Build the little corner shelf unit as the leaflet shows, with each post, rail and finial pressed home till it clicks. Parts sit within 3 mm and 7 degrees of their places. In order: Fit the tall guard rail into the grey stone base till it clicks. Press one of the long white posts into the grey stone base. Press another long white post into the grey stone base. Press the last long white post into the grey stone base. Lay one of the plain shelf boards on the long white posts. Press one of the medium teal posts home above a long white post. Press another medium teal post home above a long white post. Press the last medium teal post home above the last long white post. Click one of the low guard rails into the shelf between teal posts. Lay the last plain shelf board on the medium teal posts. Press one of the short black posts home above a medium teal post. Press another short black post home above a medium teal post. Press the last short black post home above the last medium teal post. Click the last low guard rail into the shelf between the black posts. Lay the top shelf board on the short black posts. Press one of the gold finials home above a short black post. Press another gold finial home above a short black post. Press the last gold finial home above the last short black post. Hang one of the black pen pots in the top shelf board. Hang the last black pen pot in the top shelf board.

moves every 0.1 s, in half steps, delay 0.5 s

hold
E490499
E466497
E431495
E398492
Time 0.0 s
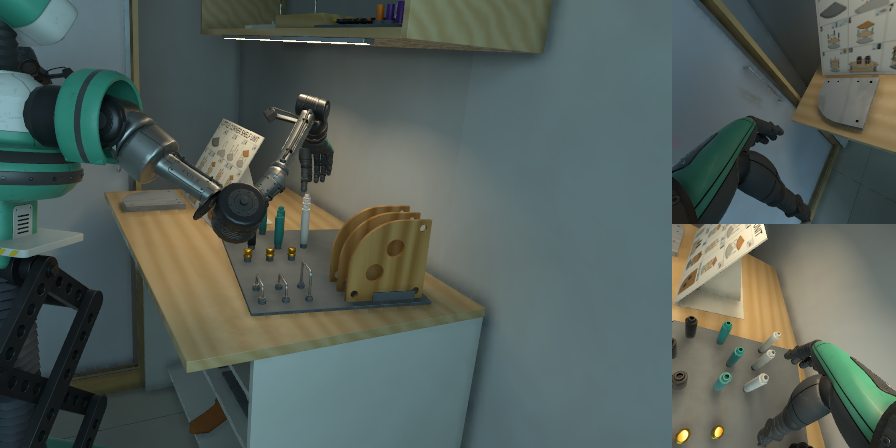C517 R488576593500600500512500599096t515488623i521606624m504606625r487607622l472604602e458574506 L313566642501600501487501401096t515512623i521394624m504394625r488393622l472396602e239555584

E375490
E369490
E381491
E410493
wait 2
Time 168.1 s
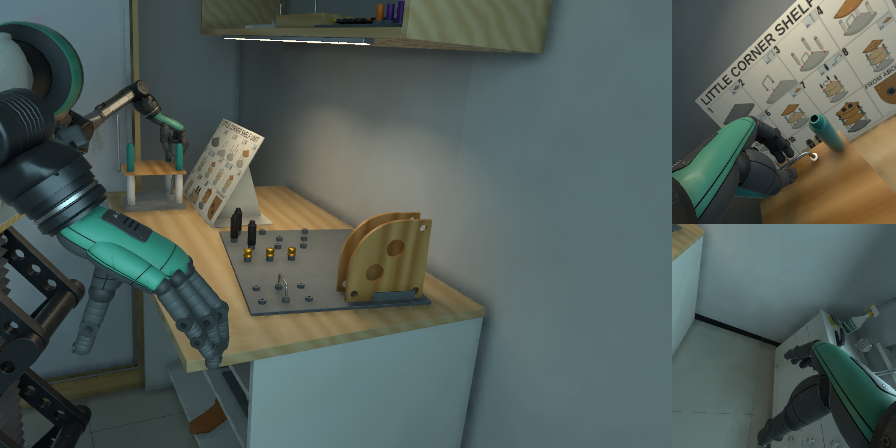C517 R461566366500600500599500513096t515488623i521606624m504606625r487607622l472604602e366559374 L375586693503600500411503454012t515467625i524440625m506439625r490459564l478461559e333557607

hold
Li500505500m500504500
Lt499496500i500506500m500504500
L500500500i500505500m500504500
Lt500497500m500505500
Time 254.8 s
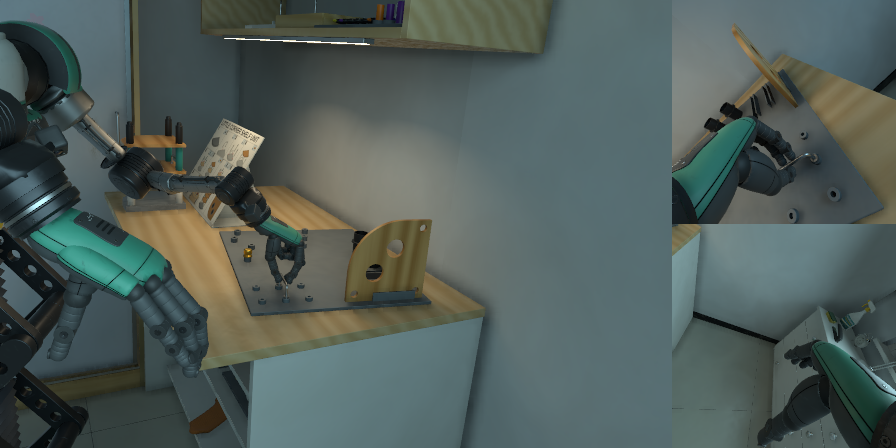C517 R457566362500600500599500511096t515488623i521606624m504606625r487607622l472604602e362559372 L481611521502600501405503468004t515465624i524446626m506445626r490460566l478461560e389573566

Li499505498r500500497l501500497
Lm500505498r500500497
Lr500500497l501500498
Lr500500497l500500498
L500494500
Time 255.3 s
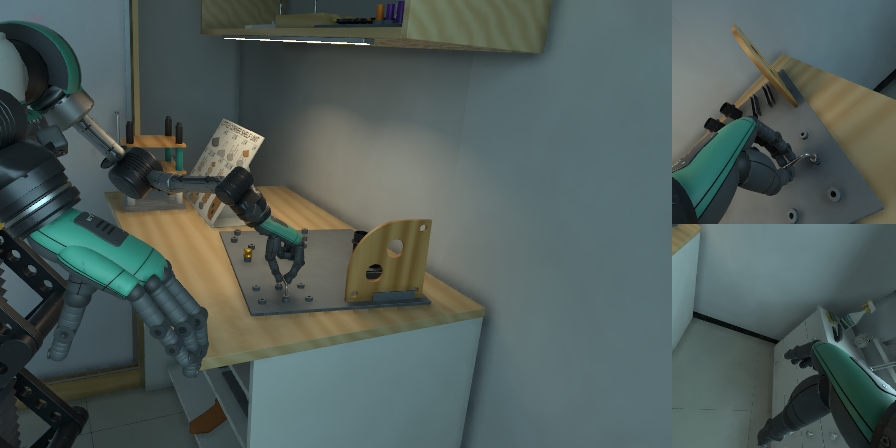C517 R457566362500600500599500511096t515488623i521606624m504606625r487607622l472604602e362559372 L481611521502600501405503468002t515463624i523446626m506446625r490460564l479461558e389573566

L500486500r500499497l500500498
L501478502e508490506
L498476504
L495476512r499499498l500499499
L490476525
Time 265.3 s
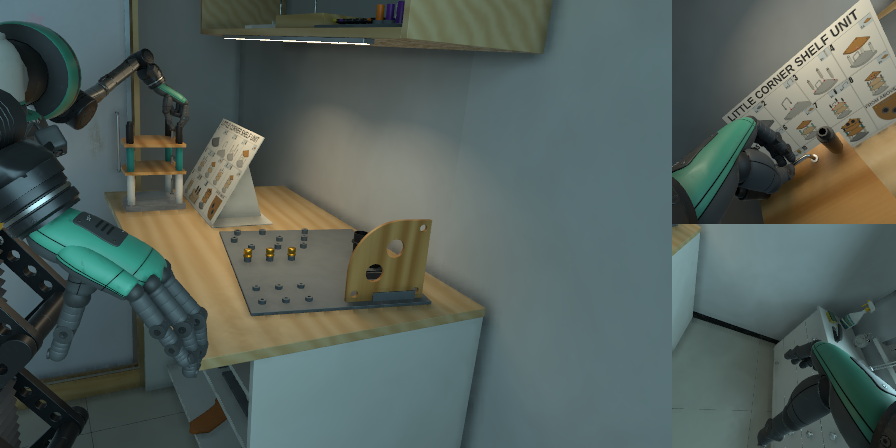C517 R457566362500600500599500511096t515488623i521606624m504606625r487607622l472604602e362559372 L376565693497600496411496454002t515463624i523446625m506446624r490460563l478461558e334543612

L500508500
L500510500
L500508500
hold
L500502500
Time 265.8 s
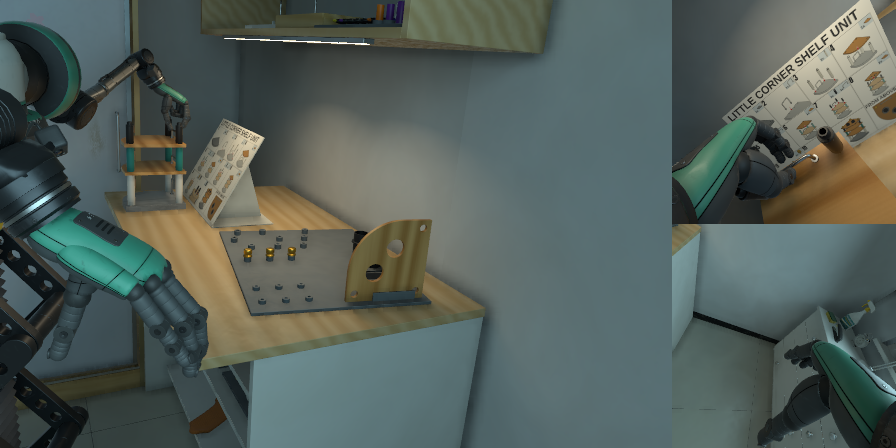C517 R457566362500600500599500511096t515488623i521606624m504606625r487607622l472604602e362559372 L376565693497600496411496454012t515467624i523440625m506439625r490460566l478461559e333543612

Lt500498500i500501500m500502500
Lt500496500i500504500m500505500
hold
Lt500498500i500504500m500505500
Lt500502500i500504500m500505500
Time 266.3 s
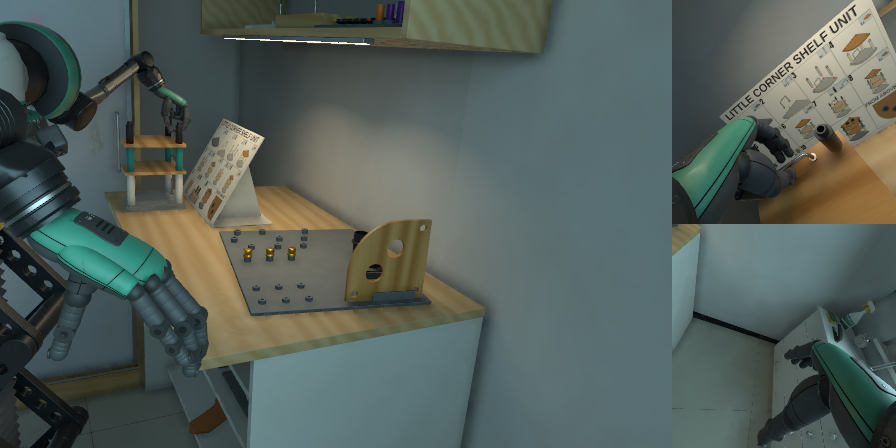C517 R457566362500600500599500511096t515488623i521606624m504606625r487607622l472604602e362559372 L376567693497600496411496454013t515467624i523439625m506439625r490460566l479461560e333544612

Lt500502500i500504500m500505500
Li500504500m500501500
Lt500499500i500502500m500501499
Lt501494498i500501499m500503498r500500499l500500499
Lt501490497i499502498m499505497r500500497l500500497
Lt501488496i499504498m499506497
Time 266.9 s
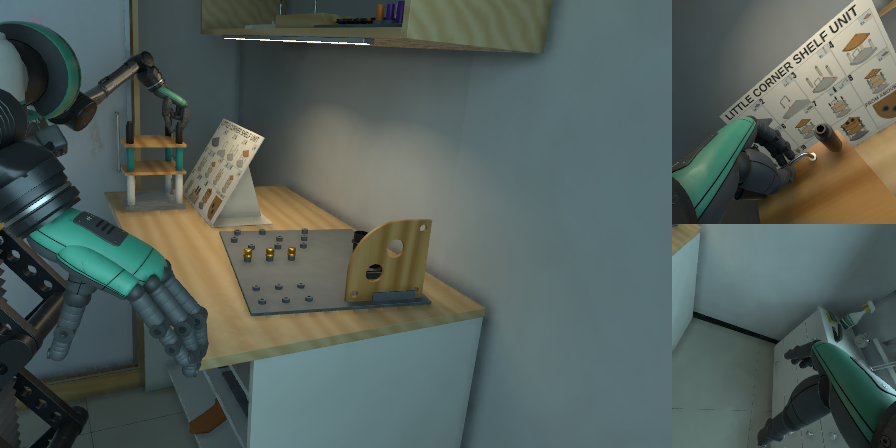C517 R457566362500600500599500511096t515488623i521606624m504606625r487607622l472604602e362559372 L376567693497600496411496454005t515466624i524445625m506446626r490460566l479461560e333544612

L500496500t501490497r500500497l501500497
L500494500r500500497l501499498
L500494500l501499498
L500494500r500500497l500500498
Ll500500498
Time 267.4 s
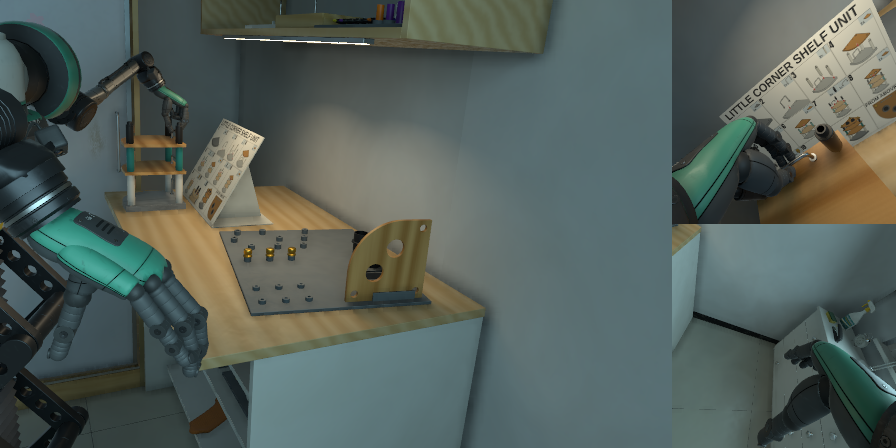C517 R457566362500600500599500511096t515488623i521606624m504606625r487607622l472604602e362559372 L376567693497600496411496454002t515464624i523447625m506448625r490460563l479461557e333544612

Lr500499497l500500498
hold
Lt500490497r500499498l500499498
hold
Lt500495499i499502500m500503499l500500499
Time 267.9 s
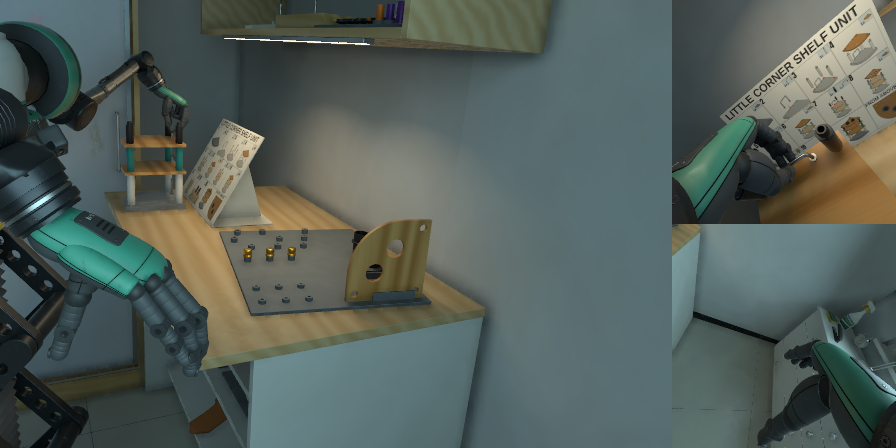C517 R457566362500600500599500511096t515488623i521606624m504606625r487607622l472604602e362559372 L376567693497600496411496454002t515464624i524447625m506448625r490460560l479460554e333544612

L500498500t501500500i500499500m500501500r500500501l500501501
L500500500t500501500m500499500
Lt500502500i500498500m500498500
Lt500502500i500497500m500497500
Lt500503500i500497500m500497500
Lt500504500i500493500m500492500r500500502l500500502
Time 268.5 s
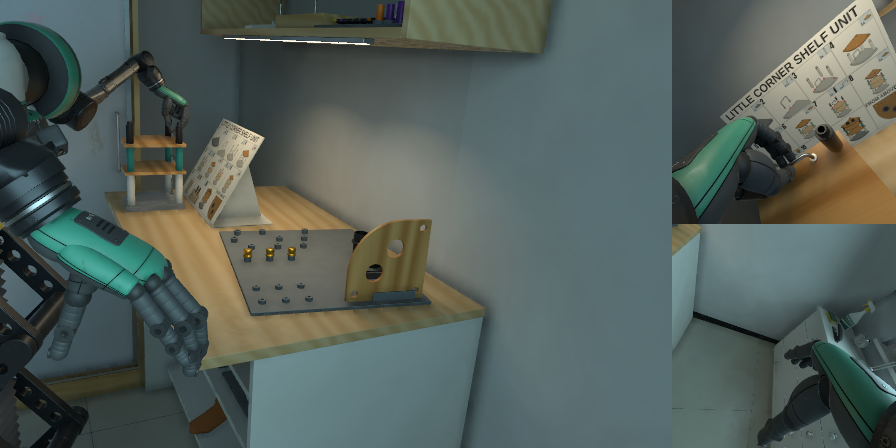C517 R457566362500600500599500511096t515488623i521606624m504606625r487607622l472604602e362559372 L376566693497600496411496454003t515465624i523446625m506447626r491459557l478460552e333544612

Lt500502500l501502503
Li500495500r500501506l501501505
Lm500498500
Lr499500504l500500503
L499496498r499500502
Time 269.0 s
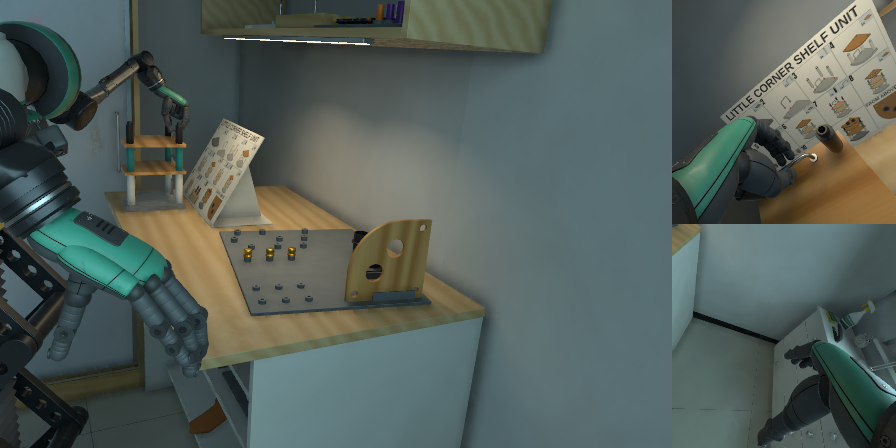C517 R457566362500600500599500511096t515488623i521606624m504606625r487607622l472604602e362559372 L376566693497600496411496454012t515469624i523442625m506442625r491459558l478460553e334544612

L499480498r500500502l500500501
L500462500l500500501
L502442499r500500501
L502434499
L500440497
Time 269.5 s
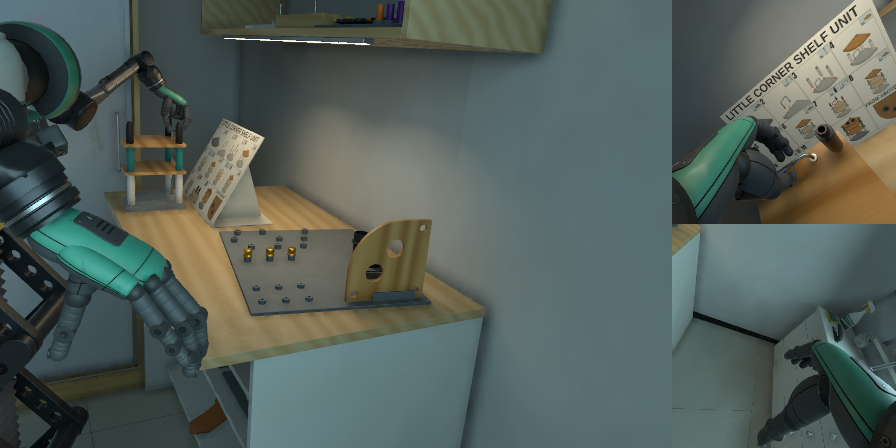C517 R457566362500600500599500511096t515488623i521606624m504606625r487607622l472604602e362559372 L376566693497600496411496454018t515470624i523437625m506437625r490460565l479461558e333544612

L500456500
L500476500
hold
hold
hold
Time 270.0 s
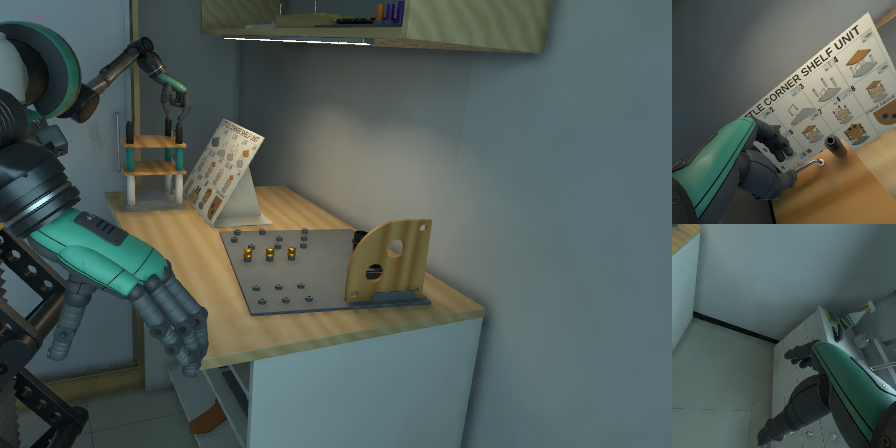C517 R457566362500600500599500511096t515488623i521606624m504606625r487607622l472604602e362559372 L376554693498600496411496454018t515470624i523437625m506437625r490460566l478461559e335537614

Lt500501500i500497501m500499500
Lt500510502i500487503m500493501r500501505l501500501
Lt500525503i499476503m500481503r499499524l501502514
Lt500533500i498466499m499467501r497473550l499490538
Lt500532496i498474497m498466498r497444549l493458546
Li498482496m498477497r499443529l492438528
Li499492498m499488498r500463506l495449506
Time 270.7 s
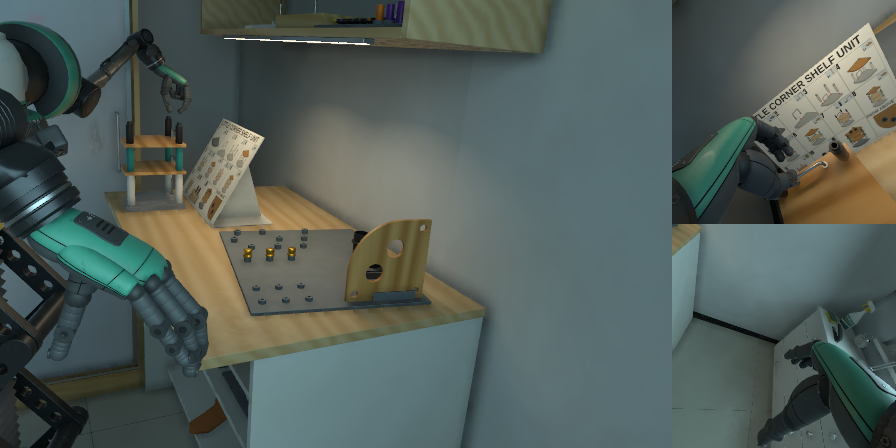C517 R457566362500600500599500511096t515488623i521606624m504606625r487607622l472604602e362559372 L376551693497600496411496454019t515470624i523435626m506436626r490460566l479461559e335536615

Lr501483498l499472494
Lr500490498l500490495
Ll500495497
hold
hold
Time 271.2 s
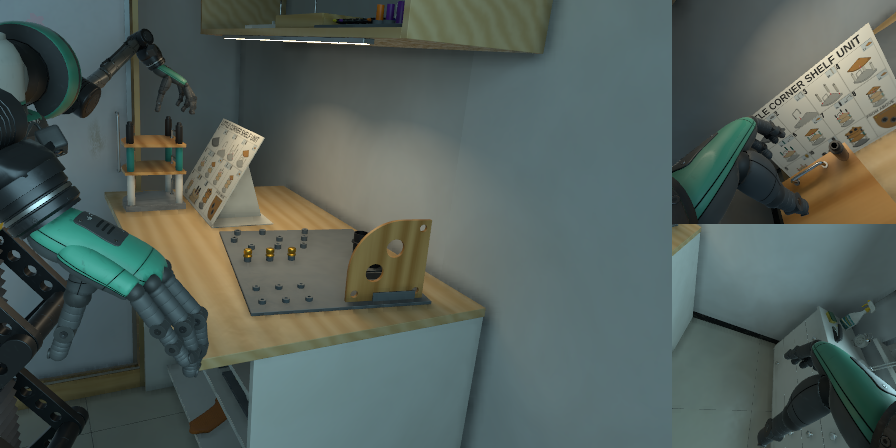C517 R457566362500600500599500511096t515488623i521606624m504606625r487607622l472604602e362559372 L376551693497600496411496454096t515510623i521396625m504396626r487407624l472413609e335536615

hold
hold
hold
hold
hold
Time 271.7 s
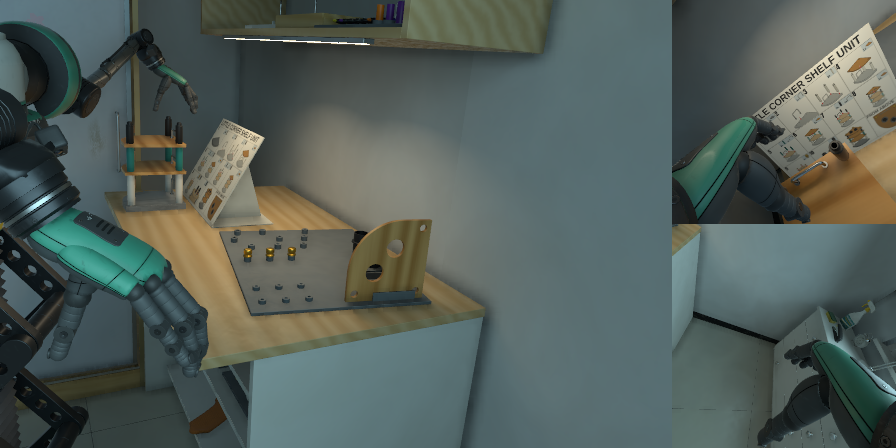C517 R457566362500600500599500511096t515488623i521606624m504606625r487607622l472604602e362559372 L376551693497600496411496454096t515512623i521394624m504393625r488394621l472397603e335536615

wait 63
L503500497t500498501m500501500r500501500l500501501
L514498482t500488502i500506501m500506500r500507500l500505503e490512495
L529498461502504499500t500483501i500511501m500512500r500512500l500509505
L547498435504506499500i500512501m500512500r500512500l500508504
L559498416506508498500t500490500i500512500m500512500r500512500l500509504
L567496407506510495500t500489500i500511500m500512500r500512500l500509502
L570498404506512495500t500486500i500511500m500512500r500512500l500511502
L570500404507512496500t500488500i500511500m500512500r500512500l500512500
L570500404507512496500t500490500i500511500m500512500r500512500l500512500e493532483
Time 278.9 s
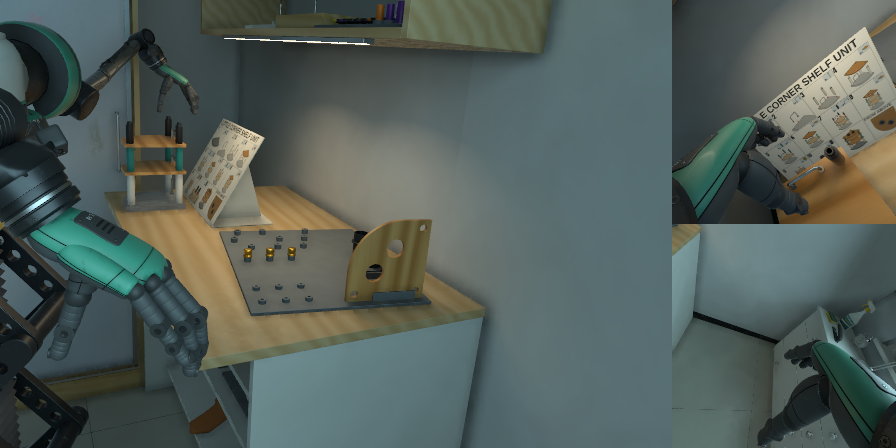C517 R457566362500600500599500511096t515488623i521606624m504606625r487607622l472604602e362559372 L380550688498600497411496455081t515499625i521403626m504402625r488403621l472403606e333541613

L568500405509514495500t500491500i500512500m500512500r500512500l500511500
L568502405510516494500t500499500i500505500m500505500r500505500l500504500
L570502404512518492500t501497499i500503499r500505500l500505500
L570504404512518492500t501500500i500503500m500502500r500502500l500502500
L570506404513520494500t500497500i500505500m500505500r500503500l500503500
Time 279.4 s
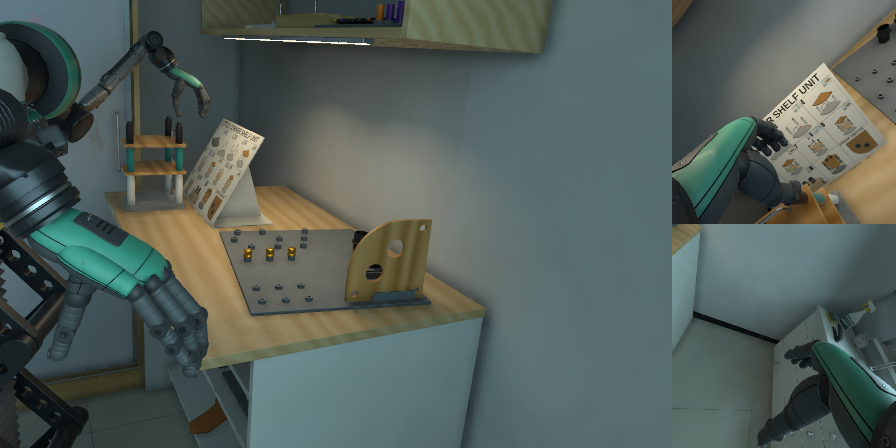C517 R457566362500600500599500511096t515488623i521606624m504606625r487607622l472604602e362559372 L397550666500600505407502463046t515482624i521421626m504421625r488422622l472420609e331553607

L568508405513520494500t500497500
L567510404515520492500i500501500m500501500
L567512404513520491500t500493499i500503499m500502499
L566514405515522492500t499500500i500501500m500501500
L567514407516524491500t500497500i500503500m500502500e508488509
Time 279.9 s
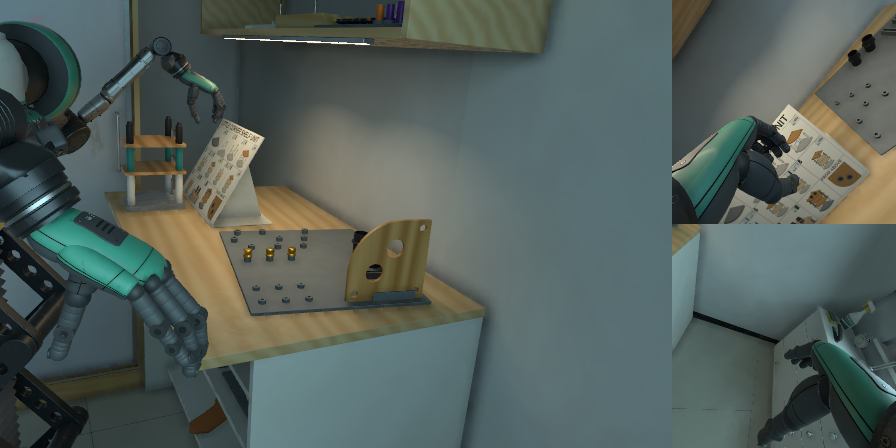C517 R457566362500600500599500511096t515488623i521606624m504606625r487607622l472604602e362559372 L414550642507599515403510477031t515476624i521431625m504430625r488432622l472429609e332559604

L567518407516524491500t500502501i500499501m500500501
L565520408518524490500i500499500
L564522409519524491500m500499500
L567522409519524491500t500501500
L567526409519526491500
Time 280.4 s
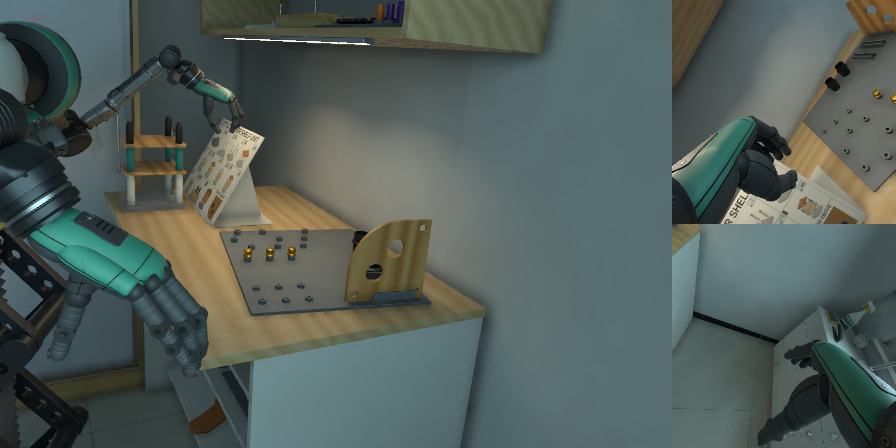C517 R457566362500600500599500511096t515488623i521606624m504606625r487607622l472604602e362559372 L432552619516595526402518496022t515471624i521435625m504434625r488433622l472431609e334558605

L565528411519526488500
L564530415519526488500e555484508
L565530416520526490500e566518490
L565532416520528490500
L566534415522528489500
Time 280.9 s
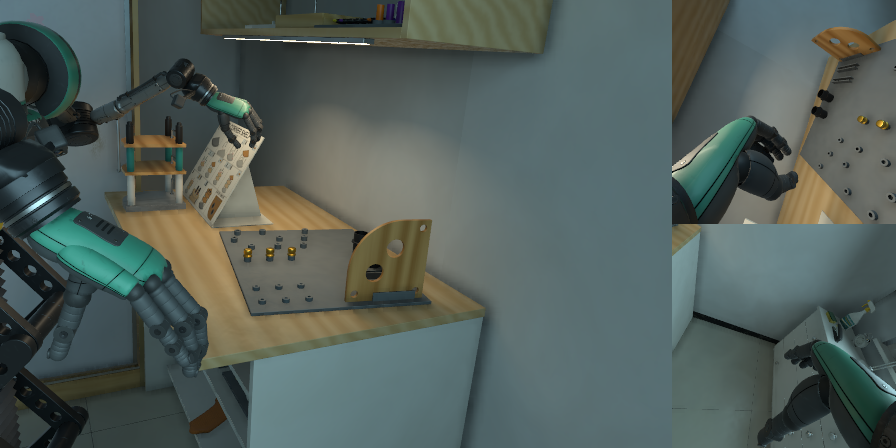C517 R457566362500600499599500511096t515488623i521606624m504606625r487607622l472604602e362559372 L450557596529588537405523520024t515473625i521434625m504433625r488433622l472431609e341550610

L567536412522528489500
L567536412522530489500
L565538414523530487500
L565540416523530487500
L565542416523530487500
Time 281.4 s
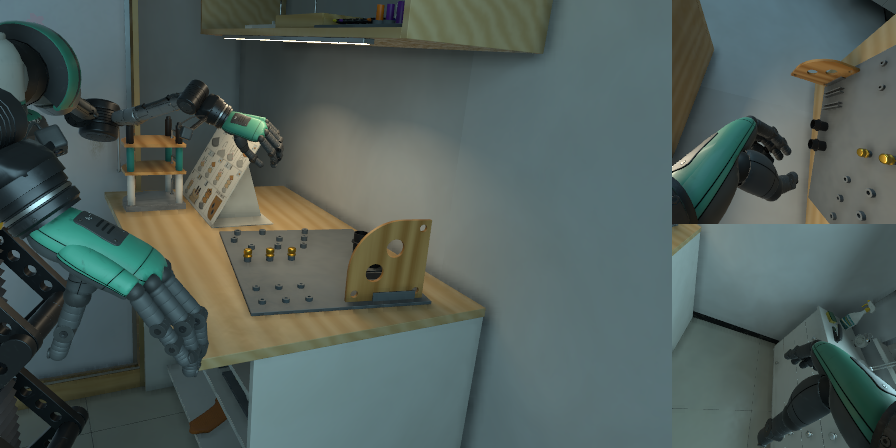C517 R457566362500600499599500511096t515488623i521606624m504606625r487607622l472604602e362559372 L466564573545578543414524546024t515473624i521434625m504433625r488433622l472431609e357555607

L565542419523530487500
L565542419523530487500
L563542420523530490500
L565542422523530490500
L564542425525530489500
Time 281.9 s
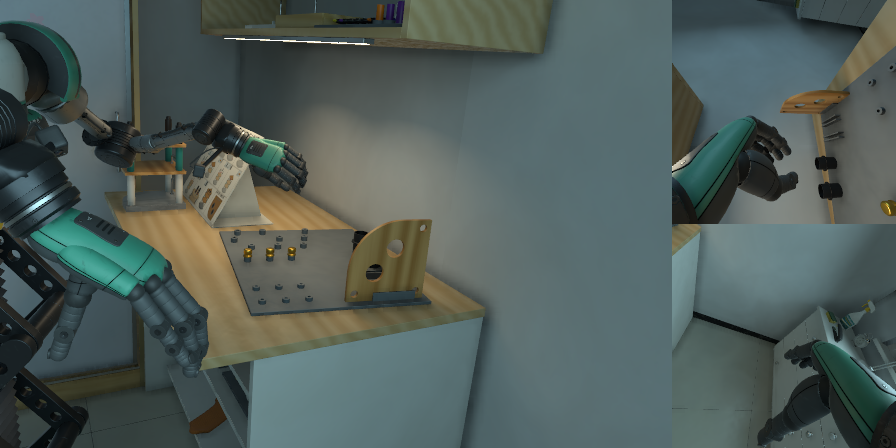C517 R457566362500600499599500511096t515488623i521606624m504606625r487607622l472604602e362559372 L483573551563565543431520570024t515473624i521434625m504433625r488433622l472431609e372565594

L564542430522530489500
L559540440520526490500
L553532467513518494500
L544522493
L526512509502502499500
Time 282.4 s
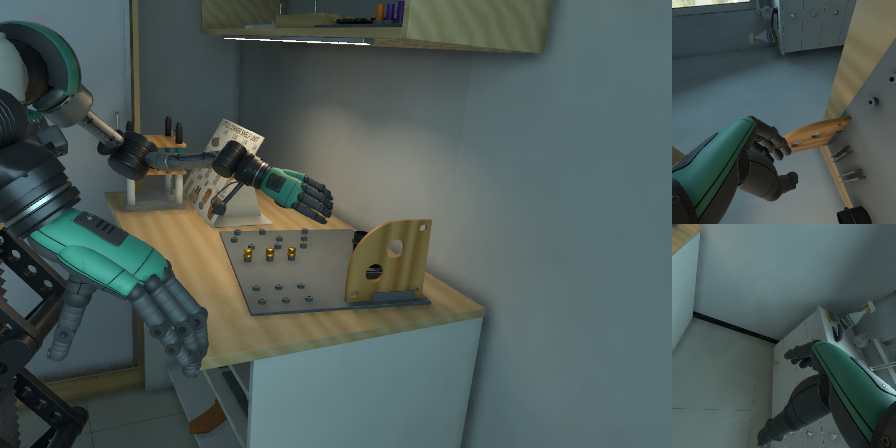C517 R457566362500600499599500511096t515488623i521606624m504606625r487607622l472604602e362559372 L500582529578550537453509588024t515473624i521434625m504433625r488433622l472431609e385567582

L509504508
hold
hold
hold
L514510501499502498500
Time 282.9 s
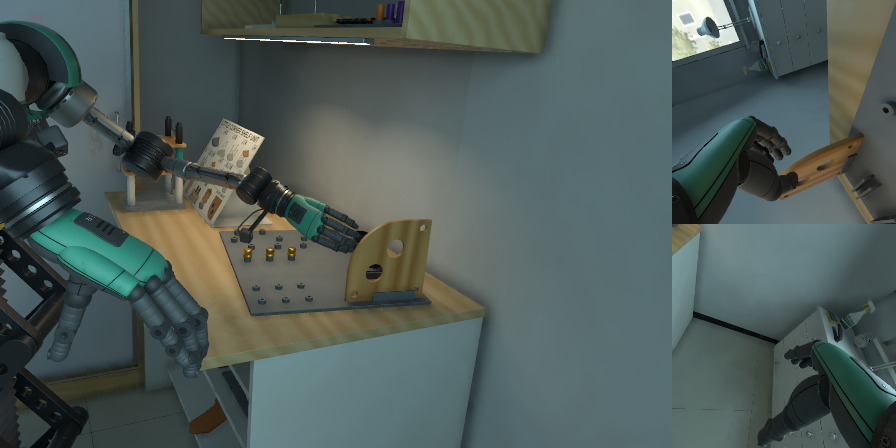C517 R457566362500600500599500511096t515488623i521606624m504606625r487607622l472604602e362559372 L513590518586541529468500595024t515473624i521434625m504433625r488433622l472431609e394564574

L527520503499504496500
L539524508
L547524514
L551520516
L550520517
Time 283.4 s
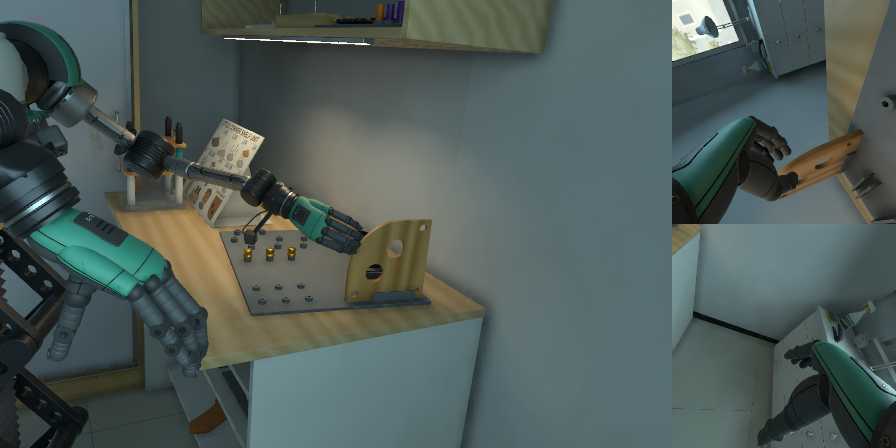C517 R457566362500600500599500511096t515488623i521606624m504606625r487607622l472604602e362559372 L514591519587541529468500595024t515473624i521434625m504433625r488433622l472431609e395563574

L541516517
L533512513
L518506508
hold
hold
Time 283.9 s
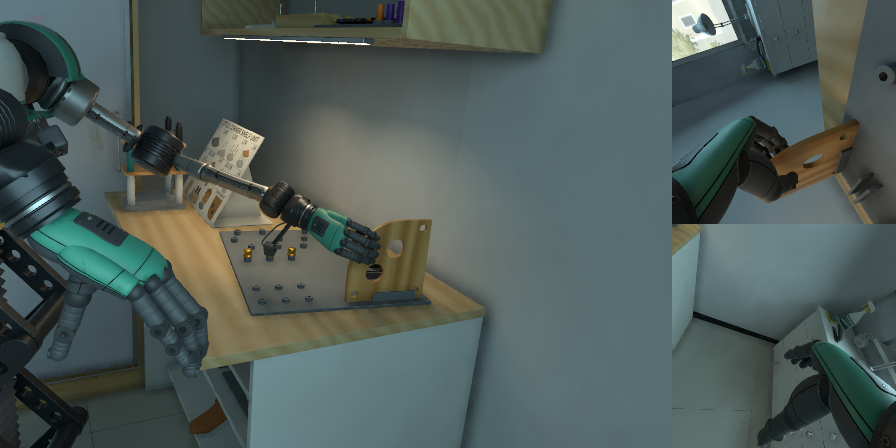C517 R457566362500600500599500511096t515488623i521606624m504606625r487607622l472604602e362559372 L526597521588540527470501595024t515473624i521434625m504433625r488433622l472431609e403558567

Lt500497500i500502500m500503500r500503500l501503500
Lt500495500i500505500m500505500r500505500l501505500
Lt500495500m500505500l500506500
Lt500495500i500505500m500505500r500505500l500505500
Lt500495500i500505500m500505500r500505500l500505500
Lt500495500i500505500m500505500r500505500l500506500
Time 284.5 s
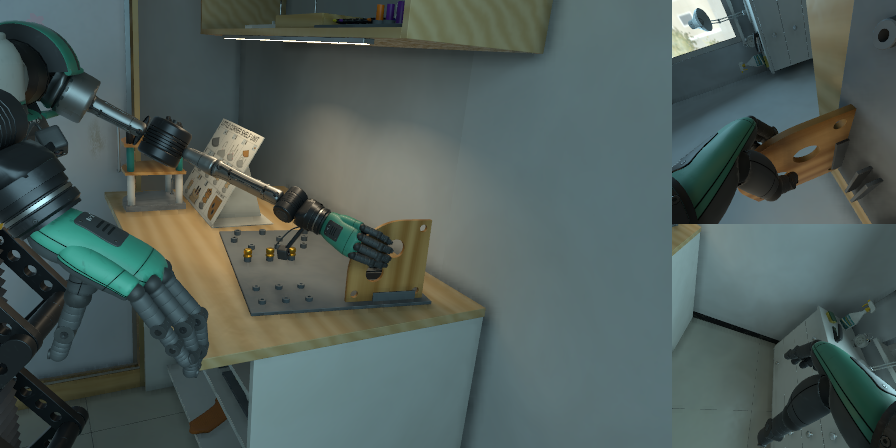C517 R457566362500600500599500511096t515488623i521606624m504606625r487607622l472604602e362559372 L530599523588540527470501595024t515473624i521434625m504433625r488433622l472431609e407553564

Lt500495500i500505500m500505500r500505500l500506500
Lt500499500i500502500m500506500r500505500l500506500
Lt501487495i500506497m500503498r500505500
Lt503473488i499512494m500505496r500503499
Lt505463481i499517492m500507495r500505498
